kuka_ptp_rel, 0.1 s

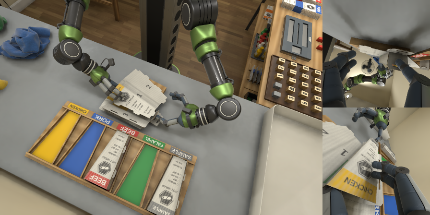R joints -32 32 43 45 -75 -46, 520 275 84, 7 96 -29, 57 20 80, 34, tips 0 -54 145, 12 -1 140, -12 -5 137. L joints 54 21 57 60 -93 150, 436 433 63, -5 -86 -51, 99 3 -14, 90, tips 0 54 146, 12 -53 147, -12 -54 147. Torso joints 692. Base. Camera 722 564 676, -40 -21 -89, -59 80 7

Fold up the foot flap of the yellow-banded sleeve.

R: GRIP(38.3)
L: PTP_REL {A1 -0.18, A2 -0.42, A3 0.66, A4 0.06, A5 0.03, A6 0.29}
L: GRIP(89.5)
